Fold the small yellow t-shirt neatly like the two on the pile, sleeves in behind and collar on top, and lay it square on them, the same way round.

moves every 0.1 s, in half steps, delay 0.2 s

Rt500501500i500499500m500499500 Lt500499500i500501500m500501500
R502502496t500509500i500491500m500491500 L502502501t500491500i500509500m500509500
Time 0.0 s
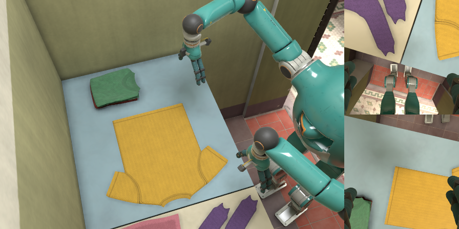C557 R513770479501600500552500414126t500425646i512574647m488574647e567727528 L564784375499600500448500585126t500575645i512426647m488426647e620738326

R505506489t500512500i500488500m500488500 L506504501500496500500t500488500i500512500m500512500
R506510483t500511500i500489500m500489500 L509506500500494500500t500489500i500511500m500511500
R507512481500498500500t500508499i500490499m500490499 L512508499500494500500t500492500i500511500m500511500
R509514478t500506500i500489500m500489500 L513510500500494500500t500493500i500511500m500511500
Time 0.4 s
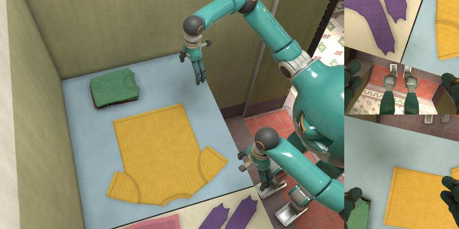C557 R513771477501600500552500414109t500436646i512562647m488562647e567726528 L565784375499600500446500584109t500564646i512438647m488438647e621738325

R511516474t500506500i500489500m500489500 L513510500500492500500t500494500i500511500m500511500
R512518470500498500500t500506500i500488500m500488500 L516510499500490500500t500494500i500511500m500511500
R513520469t500507500i500489500m500489500 L518512500500490500500t500494500i500511500m500511500
R514520467t500508500i500489500m500489500 L518514500501490498500t500493500i500511500m500511500
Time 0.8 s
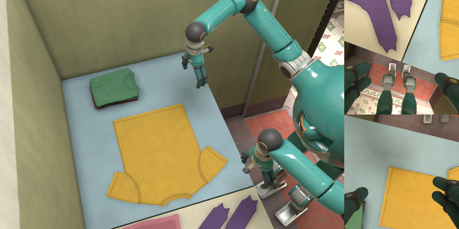C557 R516775471501600500553500415088t500444646i512549647m488549647e566724526 L568787375499600500441500581089t500556646i512450647m488450647e622738323

R516522463500498500500t500508500i500488500m500488500 L519514498501488498500t500492500i500511500m500511500
R515524461t500509500i500488500m500488500 L521516499500488500500t500491500i500512500m500512500
R516526459497498501500t500509500i500488500m500488500 L522516500500488500500t500491500i500512500m500512500
R519526458497498501500t500509500i500495500m500495500 L524516501500486500500t500491500i500511500m500511500
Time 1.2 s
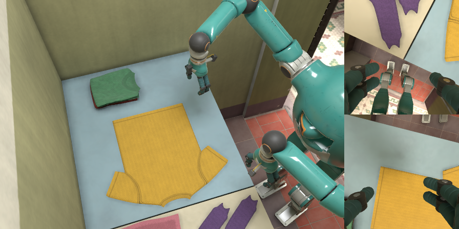C557 R519779463501600501554500416065t500453646i512535647m488535647e566721521 L572790375500600500434500575067t500547646i512463647m488463647e625739321

R519526458500498500500t500511500i500494500m500494500 L524516501500486500500t500491500i500506500m500506500
R517526457500498500500t500512500 L524518501500486500500t500489500i500504500m500504500
R518528455500496500500t500505500i500499500m500499500 L523518498501486498500t500488500
R518528455t500507498i500492498m500492498 L525518499501486498500t500493498i500506498m500506498
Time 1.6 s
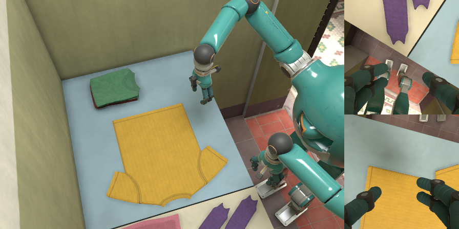C557 R523785454500600500555500416045t500466646i512528647m488528647e565718515 L577793375499600500427500568046t500536646i512473647m488473647e627740318

R518528455498498499500t500505500i500499500m500499500e488498470 L524518501500486500500t500496500i500500499m500500499
R519528456498498499500t500507499i500495499m500495499e483508476 L524518501500486500500t500498500i500499500m500499500
R519528456500498500500t500512497i500492498m500492498e481508475 L524518501500486500500
R518526455499498502500t500500501i500502500m500502500e482508473 L524516501500486500500
